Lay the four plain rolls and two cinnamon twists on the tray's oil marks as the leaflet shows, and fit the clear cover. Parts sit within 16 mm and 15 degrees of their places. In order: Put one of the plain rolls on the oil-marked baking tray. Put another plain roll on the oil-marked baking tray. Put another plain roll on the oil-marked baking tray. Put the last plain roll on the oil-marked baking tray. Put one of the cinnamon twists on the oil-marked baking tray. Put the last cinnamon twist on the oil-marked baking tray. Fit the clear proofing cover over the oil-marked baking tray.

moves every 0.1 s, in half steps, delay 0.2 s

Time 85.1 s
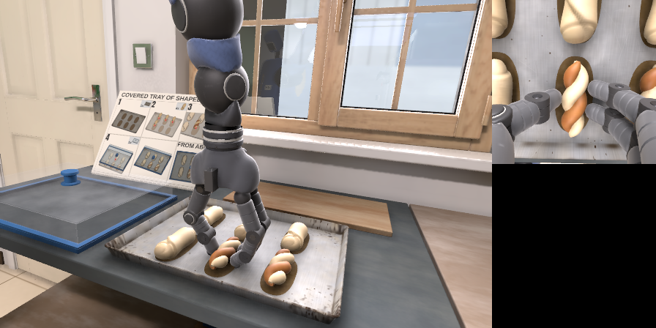C514 R495564361506600507593497462031t500473676i515527678m485526677e454375330

R498474498t500486500m500513500e492492499
R496444500t500493500m500505500e473470491
R484418505502500500500t500500501m500499500e458452480
R467410513504502498500t500501500i500503500m500499500e450444473
R443424525506504499500t500501500e454452474
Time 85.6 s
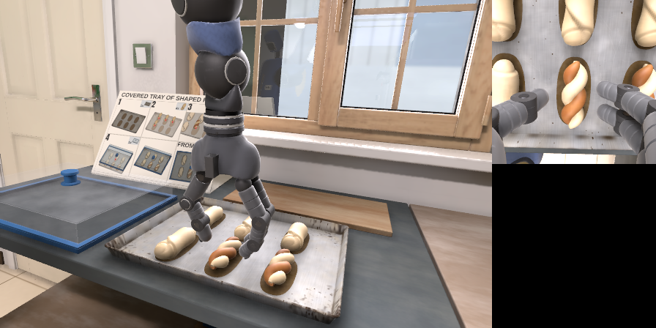C514 R494554362506600508592497462057t500458676i515536678m485539678e448367327

R426444539508504499500e489468449
R416468544508504499500e533490423
R410482544508504499500e564512417
R407490546508504499500e577532429
R405490550510506499500e584548441
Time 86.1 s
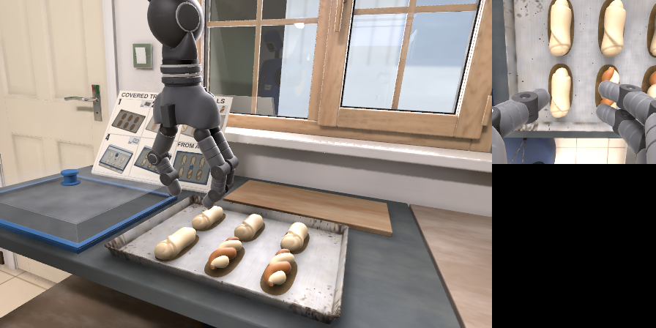C514 R474542372508599514591498458056t500459676i515538678m485539678e447359310

R405492550510506499500e588564458
R405492548508504497500e589574476
R405492548508504497500e557560511
R403492549510504499500e518534546
R405492548510504499500
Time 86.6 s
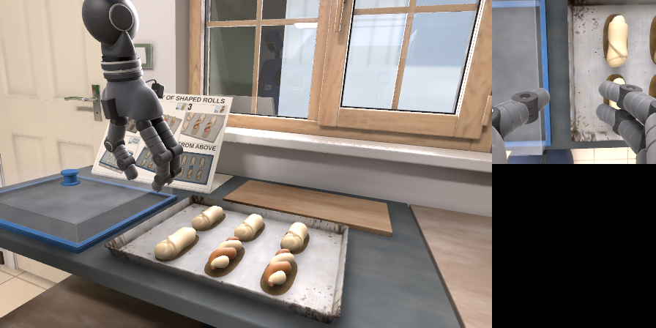C514 R449540386511597522589500454056t500459676i515538678m485539678e466373301

R405492548508504499500
R405494546508504499500e498528570
R405494546510504499500e510546567
R407494546510504499500e495536574
R411492546510504501500e465512579
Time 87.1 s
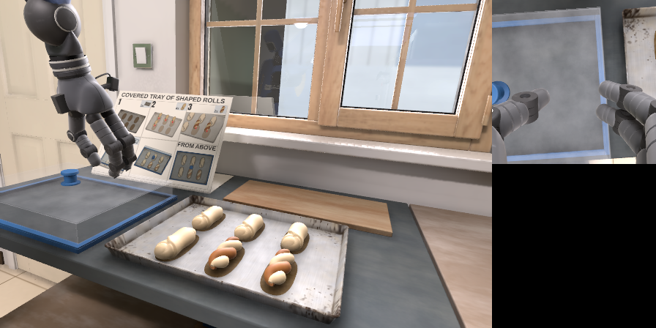C514 R424539400514595529587502451056t500459676i515538678m485539678e463378320

R416494540510504501500
R427496533508502499500e470516566
R441496527506502501500e497536550
R456498522e503532536
R475500512
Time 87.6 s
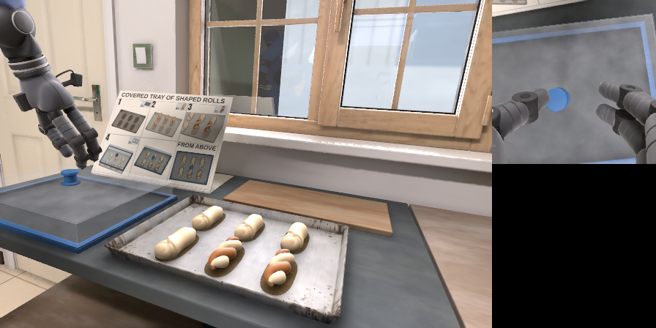C514 R403538412516592535585505448056t500459676i515538678m485539678e453380339

hold
R496496498502500500500
hold
hold
R500510498485500507500
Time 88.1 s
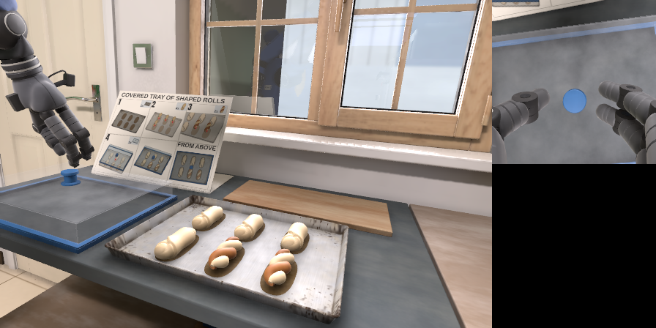C514 R400539413516592536585506448056t500459676i515538678m485539678e452382342

R500522500470498515500
R502528502462498519500
R502528502462500519500t500504500i500496500m500497500
R498526502468500515500i500495500m500496500
R498522500475500512500t500504500
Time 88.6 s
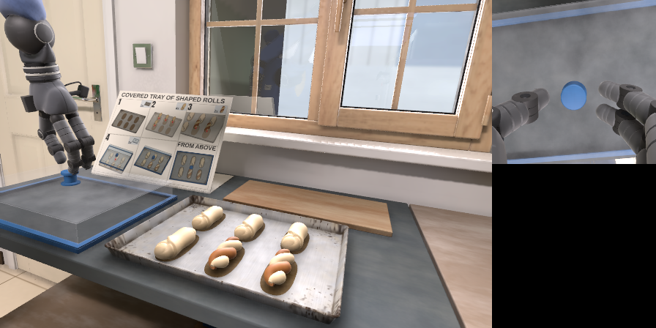C514 R401545413504599513585503447056t500460676i515538678m485538678e457388344

R500514498t500504500i500495500m500496500
R500504498496500502500t500504500i500495500m500496500
Rt500504500m500496500
Rt500504500i500496500m500496500
Rt500504500i500496500m500496500
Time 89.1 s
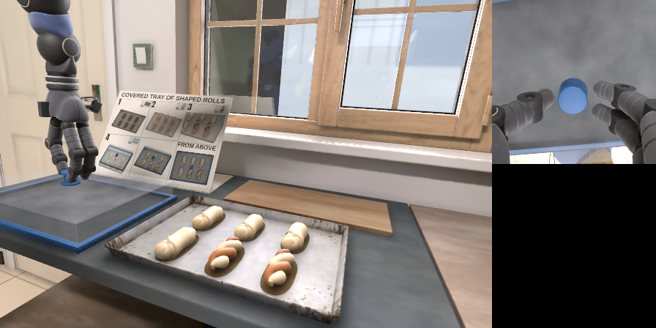C514 R401549413499600501585501447042t500466676i515530678m485532678e457392348

Rt500504500i500496500m500496500
Rt500504500i500496500m500496500
Rt500499500i500496500m500496500
Ri500496500m500496500
Ri500496500m500496500
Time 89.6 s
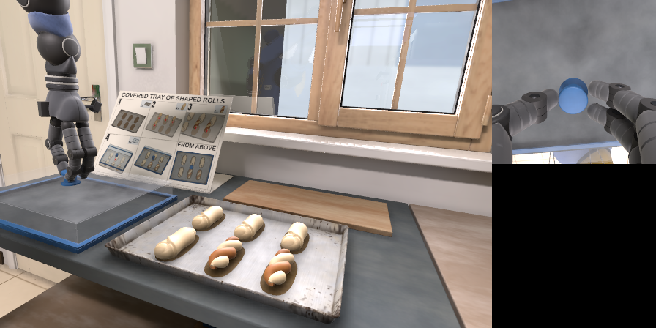C514 R400549413499600501585501447032t500471676i515525678m485527677e457392348

R498498498i500496500m500496500
Ri500496500
Ri500499500m500496500
Ri500501500
Ri500499500m500501500
Rt500507498i500494498m500496498
R496496498t500513496i500489497m500491497
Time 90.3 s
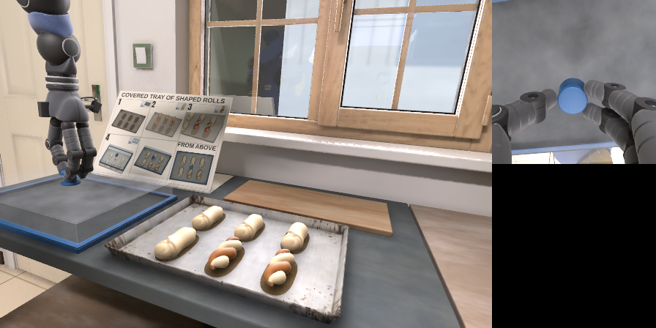C514 R401549413499600501585501447030t500469676i515521678m485522678e457392348

Rt500508498i500493498m500495498
Rt500508498i500492498m500494499
Rt500510497i500491497m500493498
Rt500512497i500490497m500492498
Rt500513496i500489496m500490497
R498490498t500514496
R498480498i500488496m500490497
R500464496t500515495i500487495m500489496
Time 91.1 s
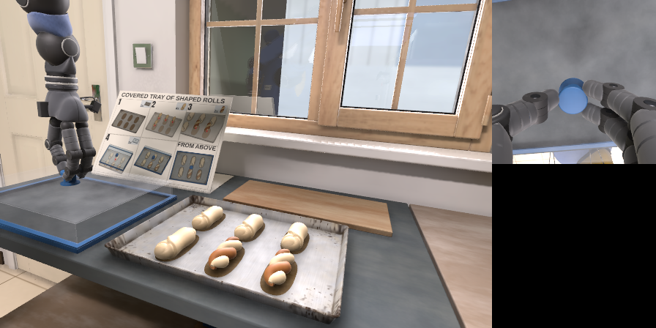C514 R400549413499600501585501447025t500472676i515519678m485520677e456391348

R507444495
R529436487t500517495i500485495m500487496
R563444472t500518494m500486495
R588466462i500485494
R600482461500500500500e551504424
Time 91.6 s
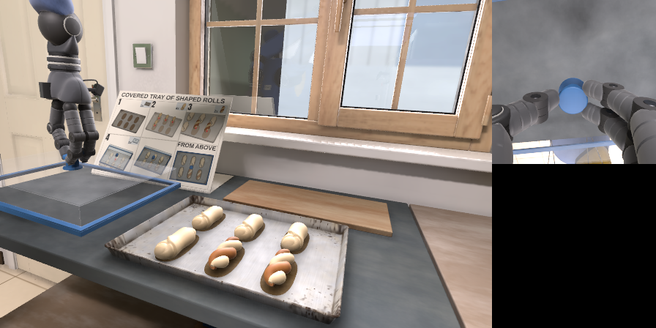C514 R407537410499600501585502447025t500472676i515519678m485520678e462386336

R604492461e543504428
R602494459e534502431
R602494457e528498434
R604494457e522494438
R604494457e515492443
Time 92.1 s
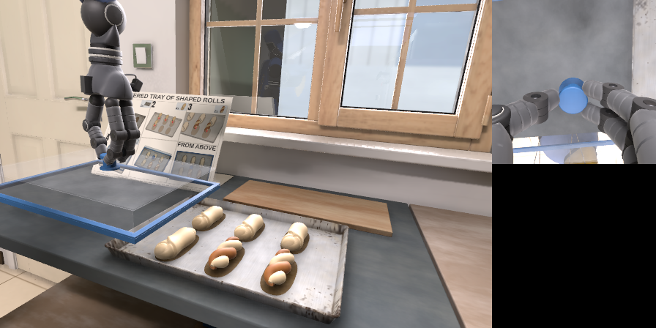C514 R435535400498600501585503447025t500472676i515519678m485520678e474387314

R606496458e509490447
R602494459
R604494459
R602494459
R604494459
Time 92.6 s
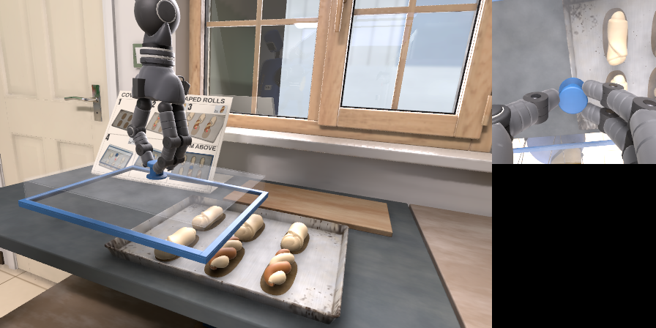C514 R463535389498600501585502447024t500472676i515519678m485520678e476383298

R602494457
R598494459
R590498462
R577502469
R560508475
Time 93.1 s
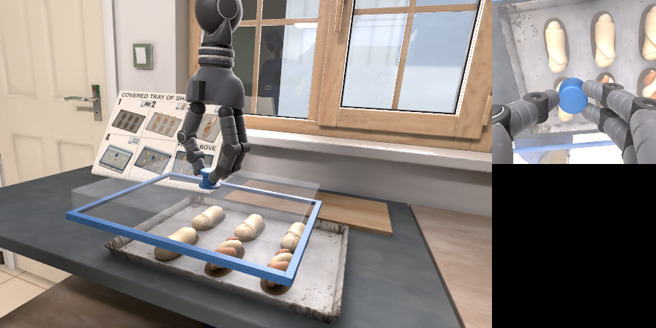C514 R490536378498600501585502447024t500472676i515519678m485520678e477381288

R542512482
R523512488
hold
hold
hold
